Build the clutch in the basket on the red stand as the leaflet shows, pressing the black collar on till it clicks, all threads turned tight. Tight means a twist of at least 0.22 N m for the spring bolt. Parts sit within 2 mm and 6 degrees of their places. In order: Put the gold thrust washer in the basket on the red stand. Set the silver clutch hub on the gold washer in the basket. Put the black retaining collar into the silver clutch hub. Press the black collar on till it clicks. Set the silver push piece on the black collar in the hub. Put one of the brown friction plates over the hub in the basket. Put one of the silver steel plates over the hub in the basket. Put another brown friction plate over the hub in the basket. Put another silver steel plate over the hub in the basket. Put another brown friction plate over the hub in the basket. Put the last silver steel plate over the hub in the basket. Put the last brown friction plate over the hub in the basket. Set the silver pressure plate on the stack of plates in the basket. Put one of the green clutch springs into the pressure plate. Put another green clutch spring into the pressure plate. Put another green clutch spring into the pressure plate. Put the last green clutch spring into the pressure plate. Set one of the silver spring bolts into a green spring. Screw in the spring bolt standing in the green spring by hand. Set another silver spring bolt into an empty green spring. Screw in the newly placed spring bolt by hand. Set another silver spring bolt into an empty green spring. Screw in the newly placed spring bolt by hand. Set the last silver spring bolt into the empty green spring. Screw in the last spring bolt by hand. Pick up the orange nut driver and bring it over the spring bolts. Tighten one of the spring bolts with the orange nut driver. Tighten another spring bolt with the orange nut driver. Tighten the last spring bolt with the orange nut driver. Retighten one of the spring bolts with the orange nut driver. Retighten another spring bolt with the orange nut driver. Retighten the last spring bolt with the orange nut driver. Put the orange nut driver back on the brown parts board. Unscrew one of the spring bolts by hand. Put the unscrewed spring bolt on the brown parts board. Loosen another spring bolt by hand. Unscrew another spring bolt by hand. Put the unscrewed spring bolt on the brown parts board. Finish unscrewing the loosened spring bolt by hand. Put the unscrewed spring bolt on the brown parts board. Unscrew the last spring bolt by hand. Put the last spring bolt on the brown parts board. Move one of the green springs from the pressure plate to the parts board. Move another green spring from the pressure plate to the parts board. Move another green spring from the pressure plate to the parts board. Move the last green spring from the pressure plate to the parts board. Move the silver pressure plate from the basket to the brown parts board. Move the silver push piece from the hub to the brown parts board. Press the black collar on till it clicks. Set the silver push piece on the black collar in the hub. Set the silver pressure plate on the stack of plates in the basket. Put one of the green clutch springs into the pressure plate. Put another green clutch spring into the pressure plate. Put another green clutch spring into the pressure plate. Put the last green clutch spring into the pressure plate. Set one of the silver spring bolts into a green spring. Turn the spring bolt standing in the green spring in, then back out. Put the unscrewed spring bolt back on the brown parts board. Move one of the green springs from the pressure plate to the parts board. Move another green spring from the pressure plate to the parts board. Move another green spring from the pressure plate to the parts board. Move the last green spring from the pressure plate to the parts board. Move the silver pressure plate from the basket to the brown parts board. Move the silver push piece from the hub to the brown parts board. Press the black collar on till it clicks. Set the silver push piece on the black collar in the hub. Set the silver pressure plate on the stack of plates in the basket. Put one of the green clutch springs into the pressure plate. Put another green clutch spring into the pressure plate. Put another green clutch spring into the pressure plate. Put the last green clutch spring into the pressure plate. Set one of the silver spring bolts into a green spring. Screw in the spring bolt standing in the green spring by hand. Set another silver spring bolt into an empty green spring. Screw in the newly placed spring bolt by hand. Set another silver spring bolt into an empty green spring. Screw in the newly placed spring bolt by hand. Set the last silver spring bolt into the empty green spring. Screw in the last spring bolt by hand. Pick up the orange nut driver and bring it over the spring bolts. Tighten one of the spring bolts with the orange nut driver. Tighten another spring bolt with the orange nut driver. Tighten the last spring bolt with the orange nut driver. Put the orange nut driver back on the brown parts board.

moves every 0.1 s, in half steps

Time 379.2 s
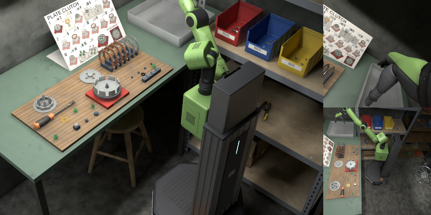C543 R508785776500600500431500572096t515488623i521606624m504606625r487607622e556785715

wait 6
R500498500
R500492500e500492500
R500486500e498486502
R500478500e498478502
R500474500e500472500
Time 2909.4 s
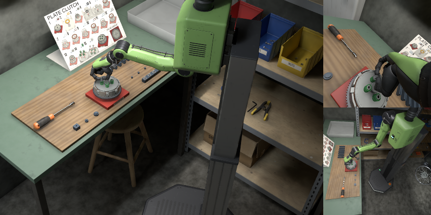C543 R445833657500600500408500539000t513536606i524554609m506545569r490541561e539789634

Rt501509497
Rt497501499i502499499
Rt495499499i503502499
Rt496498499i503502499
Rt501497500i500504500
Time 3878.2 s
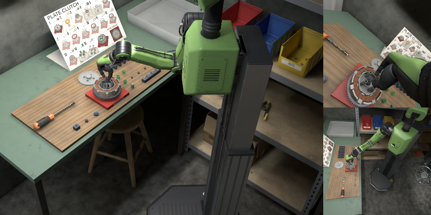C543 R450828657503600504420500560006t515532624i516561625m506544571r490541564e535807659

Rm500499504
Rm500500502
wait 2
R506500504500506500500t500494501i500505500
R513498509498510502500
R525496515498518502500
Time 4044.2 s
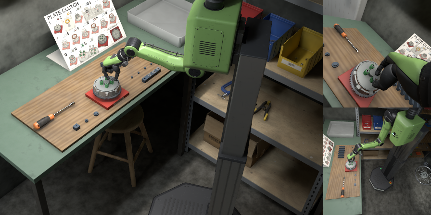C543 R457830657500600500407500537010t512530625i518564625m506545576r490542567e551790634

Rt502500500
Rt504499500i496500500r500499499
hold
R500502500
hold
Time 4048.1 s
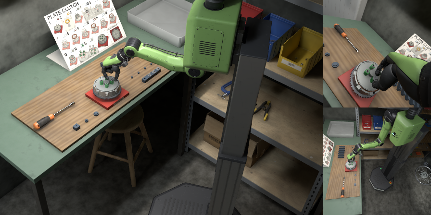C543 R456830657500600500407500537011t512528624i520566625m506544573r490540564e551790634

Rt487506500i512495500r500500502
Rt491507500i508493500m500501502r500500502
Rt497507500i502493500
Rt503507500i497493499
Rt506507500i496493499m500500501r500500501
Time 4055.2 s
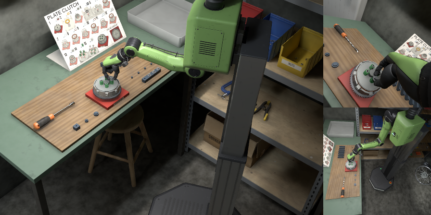C543 R456830657500600500407500537003t510534624i520559625m506545577r490540568e551790634

Rt508504499
Rt505499500i498502500
Rt503496500i499505500
Rt502495500i499506500
Rt498496500i502505500
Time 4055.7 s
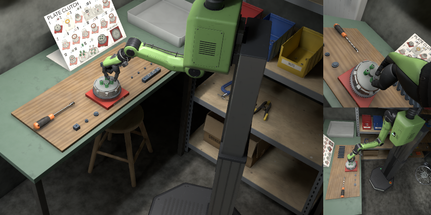C543 R456830657500600500407500537009t516530625i515564624m506545577r490540568e551790634

Rt492499500i507501500
Rt487504500i512497500
Rt487507500i512494500
Rt493508500i507493500
Rt499507500i500493500
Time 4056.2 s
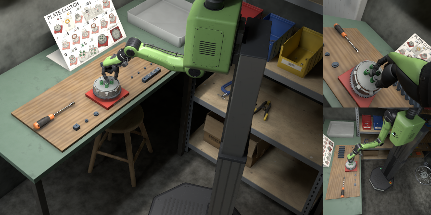C543 R456830657500600500407500537004t501534625i530560625m506545577r490540568e551790634

Rt504507499i496493499
Rt505506499i495494499
Rt505503500i497497500
Rt505502500i497498499
Rt506501500i497499499
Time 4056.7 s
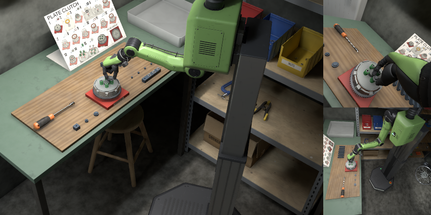C543 R456830657500600500407500537000t504538625i525556625m506545577r490540568e551790634

Rt507501499i496499498
Rt509501499i496499499
Rt509502499i495499499
Rt509503499i495499499
Rt508504499
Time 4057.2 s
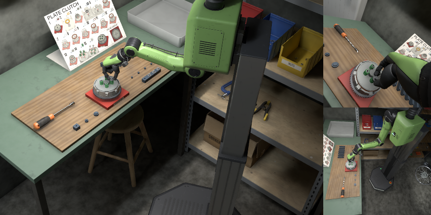C543 R456830657500600500407500537003t511534624i519559625m506545577r490540568e551790634

Rt507504499i498497499
Rt504497500i498504501
Rt503494500i498507501
Rt500495500i499506500
Rt495497500i505503500
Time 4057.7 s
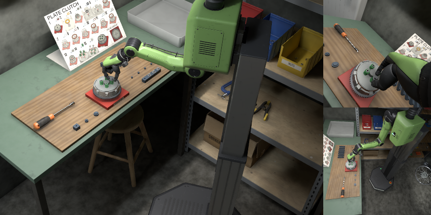C543 R456830657500600500407500537011t516529624i515565625m506545577r490540568e551790634

Rt489502500i511498500
Rt486506500i513495500
Rt490508500i509493500
Rt497507500i503493500
Rt503507500i498493499
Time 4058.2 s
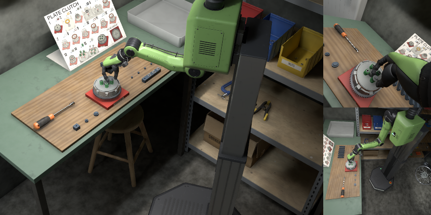C543 R456830657500600500407500537002t501535625i529559625m506545577r490540568e551790634

Rt505507499i495493498
Rt505504500i496496499
Rt505503500
Rt506502500i497499499
Rt507501499i496499499
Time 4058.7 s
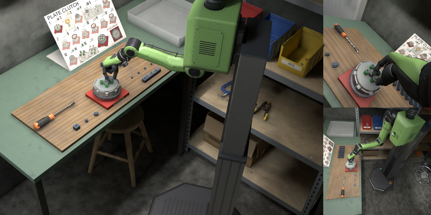C543 R456830657500600500407500537000t504537625i525556625m506545577r490540568e551790634

Rt508501499i495500499
R500502500t509502499i495499499
Rt509503499i495499499
Rt508503499i495498499
Rt507504499i497497499
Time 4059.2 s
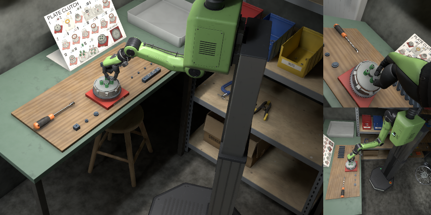C543 R456830657500600500407500537004t512533625i517560625m506545577r490540568e551790634

Rt504498500i498503500
Rt503496500i499506500
Rt502495500i499506500
Rt497497500i503504500
Rt491500500i509500500
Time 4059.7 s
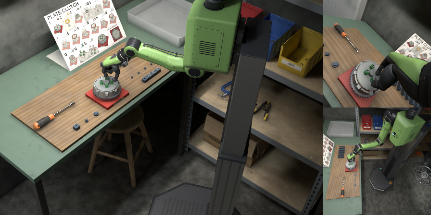C543 R456830657500600500407500537012t515529625i516566625m506545577r490540568e551790634

Rt486504500i512496500
Rt487507500i511493500
Rt494507500i505493500
Rt501507500i500493500
Rt506507499i496493499
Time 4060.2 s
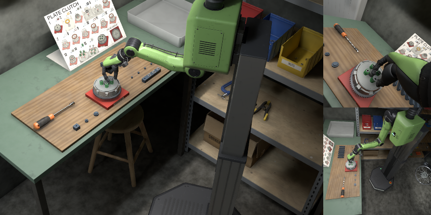C543 R456830657500600500407500537000t501536625i529558625m506545577r490540568e551790634

Rt507505500i496495499
hold
Rt505502500i497498499
Rt506502499i496499499
Rt507501499i495499499
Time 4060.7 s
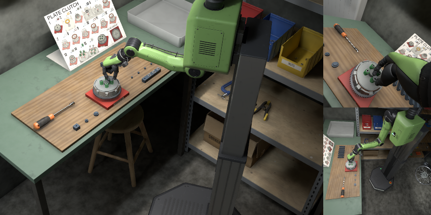C543 R456830657500600500407500537000t505536625i524557625m506545577r490540568e551790634

Rt509502499i495499499
Rt509502499i495498499
Rt509503499i495498499
Rt508504499
Rt505499500i498502500
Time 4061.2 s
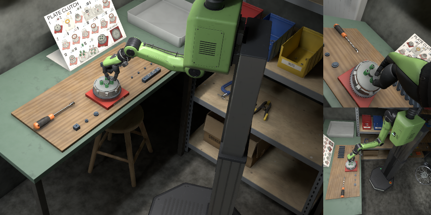C543 R456830657500600500407500537004t514533625i516560625m506545577r490540568e551790634

Rt503497500i499504500
Rt502495500i499506500
Rt499496500i500505500
Rt493498500i506502500
Rt488503500i511497500
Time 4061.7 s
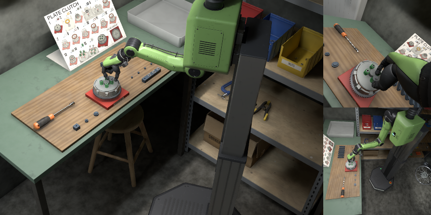C543 R456830657500600500407500537012t512528625i519566625m506545577r490540568e551790634

Rt487507500i513494500
Rt491508500i508493500
Rt498507499i502493499
Rt504507499i497493499
Rt506507499i495494499
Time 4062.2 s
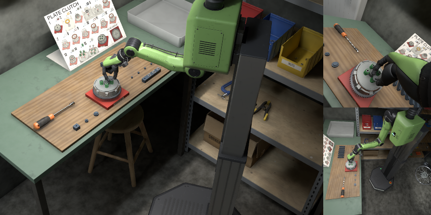C543 R456830657500600500407500537000t503538624i527556624m506545577r490540568e551790634

Rt505503500
Rt505502500i497498499
Rt506501500i497499499
Rt507501500i496499499
Rt508501499i495499499
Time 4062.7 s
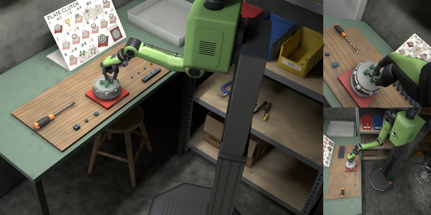C543 R456830657500600500407500537000t506536625i523558625m506545577r490540568e551790634

Rt509502499i495499499
Rt509502499i495499499
Rt509503499i496498499
hold
Rt504498500i498503500
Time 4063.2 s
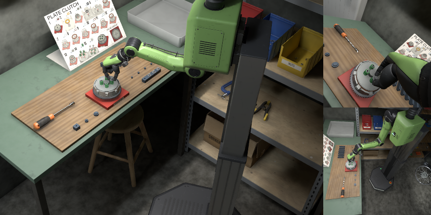C543 R456830657500600500407500537004t514533624i516560625m506545577r490540568e551790634

Rt503495500i499506500
Rt501495500i499506500
Rt496497500i504504500
Rt489501500i509500500
R500500500t486505500i513495500
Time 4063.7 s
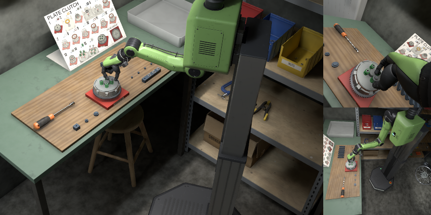C543 R456830657500600500407500537011t509529625i522565625m506545577r490540568e551790634

Rt488507500i511493500
Rt495507500i504493500
Rt502507499i498493499
Rt506507500i495493499
Rt506504500i496496499
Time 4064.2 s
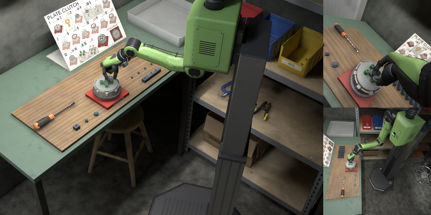C543 R456830657500600500407500537000t503538625i526556625m506545577r490540568e551790634

Rt505503500
Rt506502499i498498499
Rt507501499i497499499
Rt508501499i495499499
Rt509501499i495499499
